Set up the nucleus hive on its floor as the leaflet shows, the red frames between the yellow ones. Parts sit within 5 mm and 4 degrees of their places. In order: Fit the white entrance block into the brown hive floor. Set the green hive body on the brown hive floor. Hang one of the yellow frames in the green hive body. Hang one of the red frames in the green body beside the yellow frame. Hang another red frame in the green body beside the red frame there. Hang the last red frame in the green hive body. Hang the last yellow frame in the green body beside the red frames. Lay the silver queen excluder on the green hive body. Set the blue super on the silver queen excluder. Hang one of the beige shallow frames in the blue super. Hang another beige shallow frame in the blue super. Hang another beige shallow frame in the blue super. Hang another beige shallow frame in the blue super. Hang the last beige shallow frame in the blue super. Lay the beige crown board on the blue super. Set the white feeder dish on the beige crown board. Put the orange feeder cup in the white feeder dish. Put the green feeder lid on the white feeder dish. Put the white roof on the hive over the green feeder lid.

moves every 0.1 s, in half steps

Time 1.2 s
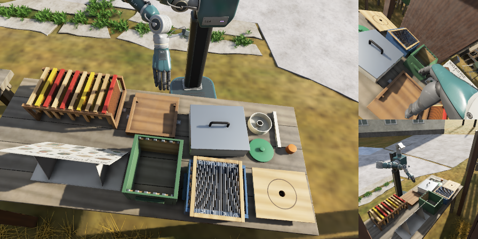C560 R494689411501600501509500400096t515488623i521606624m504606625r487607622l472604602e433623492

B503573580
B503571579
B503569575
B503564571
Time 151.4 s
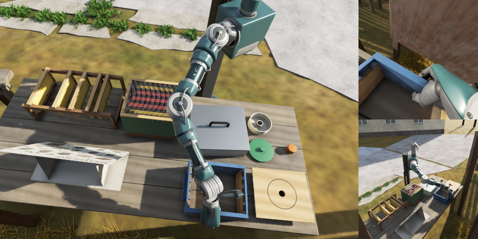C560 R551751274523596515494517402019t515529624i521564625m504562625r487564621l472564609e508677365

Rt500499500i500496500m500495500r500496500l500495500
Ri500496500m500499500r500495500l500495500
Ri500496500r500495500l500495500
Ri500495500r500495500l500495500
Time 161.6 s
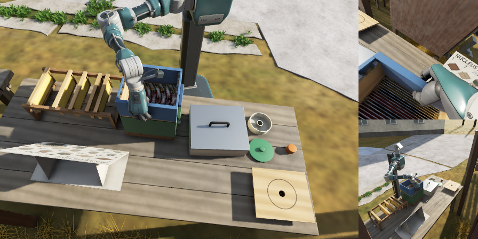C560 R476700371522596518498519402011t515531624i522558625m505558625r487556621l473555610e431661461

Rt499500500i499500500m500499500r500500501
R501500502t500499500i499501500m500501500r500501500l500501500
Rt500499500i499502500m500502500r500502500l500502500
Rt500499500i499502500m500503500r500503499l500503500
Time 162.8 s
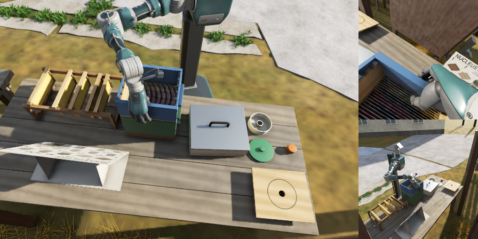C560 R477701370522596517498518402036t515519624i521571625m504571625r487572622l472573610e431661461

R503470503r501500500
R503446503t500502500e502480493
R501424502e505478491
R501408502
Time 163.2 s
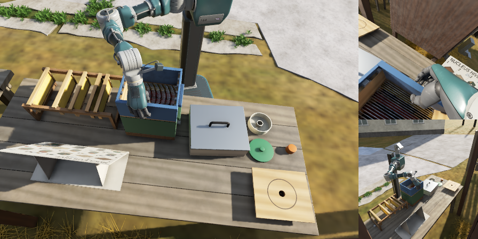C560 R477689370522596517498518402034t515522625i521571625m504571625r488572622l472573610e432658460

R503406503
R503418503
R503440503
R501462502
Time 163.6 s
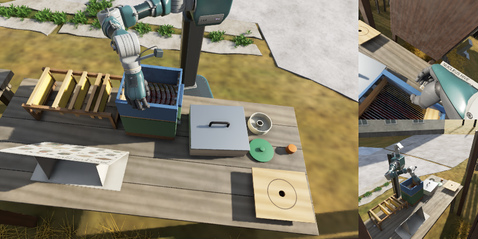C560 R477674371522596517498518402034t515522625i521571625m504571625r488572622l472573610e434655457

hold
hold
R501500504
hold
B500498498
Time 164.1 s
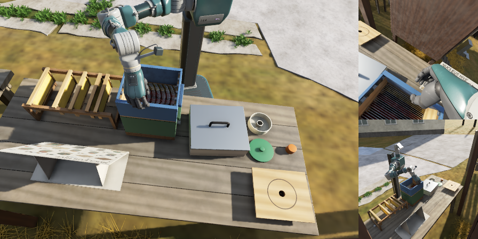C560 R476673371522596517499518402034t515522625i521571625m504571625r488572622l472573610e434654456

B499492493
B497483485
B495474476
B494465468
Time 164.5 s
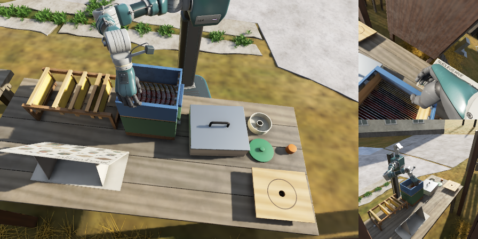C560 R465673373522596517495518402034t515522625i521571625m504571625r488572622l472573610e426654460

B492459463
B491455459
B490453457
B491452456
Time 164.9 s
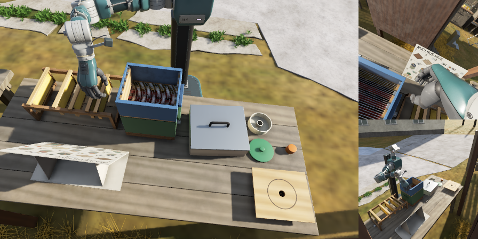C560 R429673382524596514484518403034t515522625i521571625m504571625r488572622l472573610e401654473

B491453457
B491456459
B492461464
B494468470
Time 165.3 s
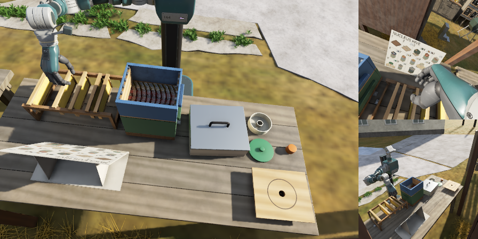C560 R394673396526596511473518406034t515522625i521571625m504571625r488572622l472573610e376654490

B495475477
B497484485
B499493493
hold
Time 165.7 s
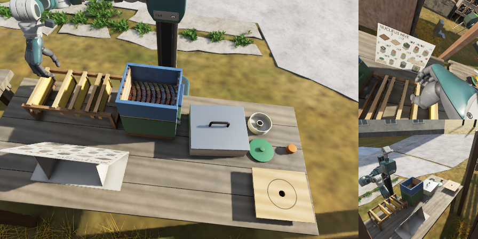C560 R380673403526596510468518407034t515522625i521571625m504571625r488572622l472573610e367654497

hold
hold
hold
hold
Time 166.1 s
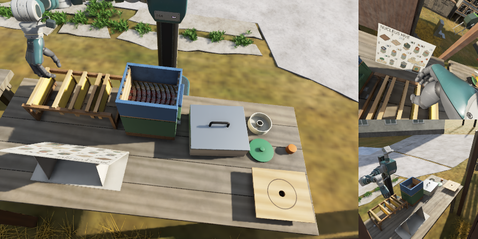C560 R381673402526596510468518407034t515522625i521571625m504571625r488572622l472573610e367654497

hold
hold
hold
Ri500502500
Rt500493501i499509502m500492495r500496498
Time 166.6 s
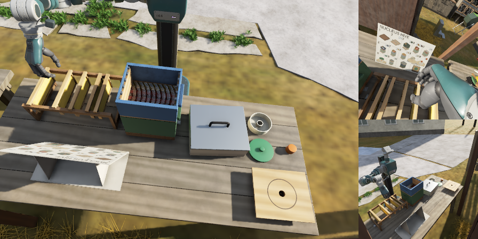C560 R380673403526596510468518407034t515522625i521571625m504571625r488572622l472573610e367654497

Rt500481502i497521502m501478480r501480487l502488496
Rt500471500i495526500m502475463r502468465l505473483
Rt500473497i495525496m502482459r502473456l507466461
Rm501493473r501489461l504479455
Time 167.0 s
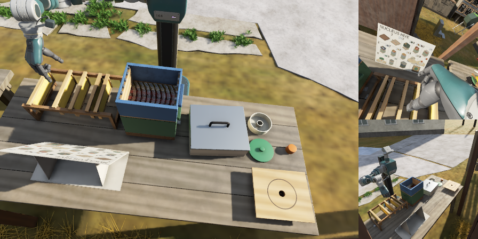C560 R380673403526596510468518407061t515495625i516599626m506545590r489541589l478546592e367654497

Rm500500486r501498481l501493469
Rt500497499m500499494l500501487
Rm500500496r500500498l500501497
R505504503498494501500t500509501i500495501r500501496l500500498
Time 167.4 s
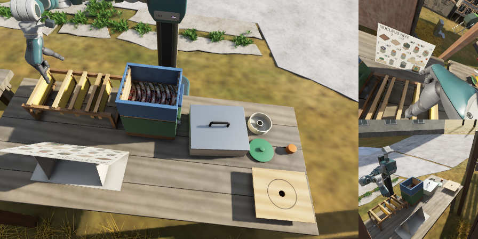C560 R380673403526596510468518407070t515488623i515603624m506543575r490539570l479539561e367654497

R516514507496480501500t500515502i500489501l500500499
R528526508494466502500t500516501i500488500
R536534512491452502500t500513500i500493499
R542538512491444502500t500511500i500493499
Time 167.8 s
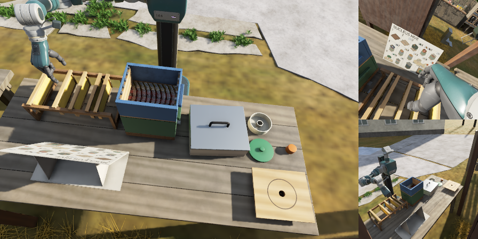C560 R385678404522597511489514402047t515505625i515590625m506544574r490540566l479539560e366656500

R540540514491442502500t500512500i500489500
R540540514490442503500t500513500i500487500
R539538512488442502500t500511500i500488500
R539536512488442502500t500509500i500488500
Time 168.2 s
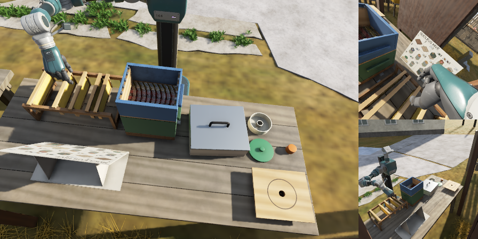C560 R391686406516598512524508403029t515517625i515579625m506544574r490540566l479539560e366660501

R539536512491442502500t500508500i500489500
R539538512491442502500t500503499i500494499r500500499
R539538512490442503500t500499500i500499500e504508486
R537536513490442503500t500499500i500499500e506510485
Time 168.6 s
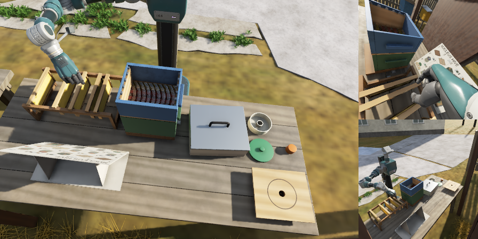C560 R398693408510599511560502420015t515525624i515568625m506544574r490540566l479539560e366662499

R537536513490442503500t501510498i501490498m500500499r500500499l500500499
R540538514491442502500t500501500i499499500m500500501r500500501l501500500
R540540514490442503500t500504499i500497499m501500500r500501500
R540540514490442503500t501510498i501491498m500500498r500501498l500500498
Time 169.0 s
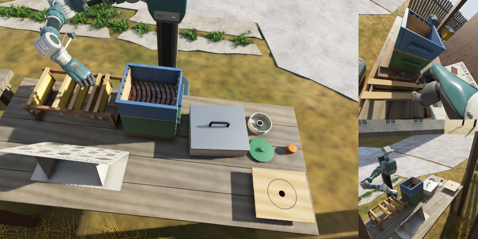C560 R406702410504600505590499455011t515528624i515565625m506543574r490540566l479539559e368666495

R541546515490442503500t500501500i500499500m500500499r499500500l499500500
R536548515491450502500t501506499i501495499m500500498r500500499l500500499
R525552511496466501500t499493502i499508502m500500502r500500502l500500501
R512542505497484500500r500500501
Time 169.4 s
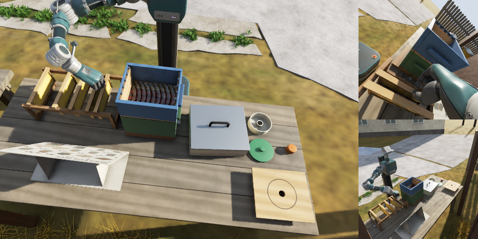C560 R413712412501600500599499488004t516533623i516560624m507544573r490540565l479539559e371670491

R505522503
R503504503500498500500
hold
R503498500
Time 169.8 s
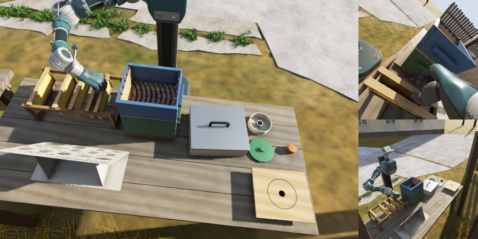C560 R413715413501600500600499491012t515528625i515566625m506544575r490540566l478539559e371671490

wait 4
R503498500
hold
hold
hold
R504514502498502501500e498498504
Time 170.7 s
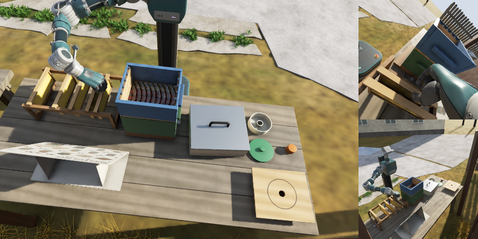C560 R414715412501600500600499491012t515527625i515566625m506544575r490540566l478539559e371671490

R504528502
R503534503
R503528503
R503516503
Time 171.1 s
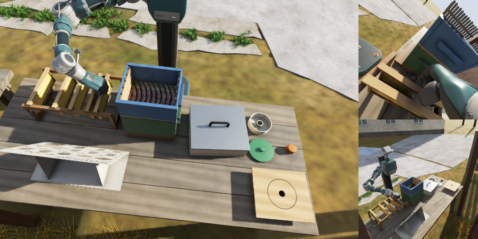C560 R414722412501600500599499490012t515527625i515566625m506544575r490540566l478539559e371672490

hold
hold
hold
Rt500506500i500495500
hold
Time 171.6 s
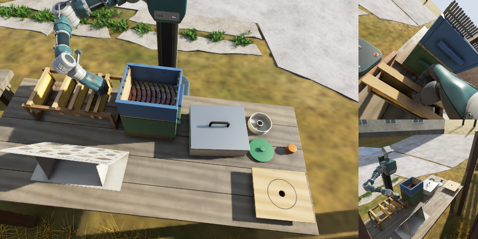C560 R414722412501600499599499490009t515530625i515564626m506544575r490540566l478539559e371673491

Rt500506500i500495500
Rt500506500i500495500
Rt501504499i501496499m500500499
Rt501508497i501492497m500500497r500500498l501500498
Rt501511496i502488496r500500497
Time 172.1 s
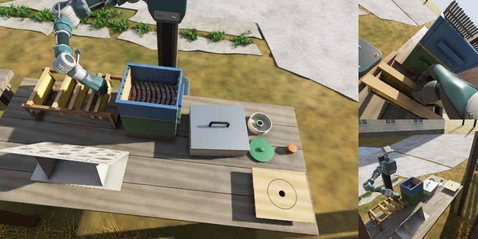C560 R414722412501600499599499490005t515532625i516562626m507544574r490540566l479539559e371673491

Rm500500497l501501497
Rt501512496m500500497r500500497
Rm500500497r500500497l501500498
Rm500500497l500500498
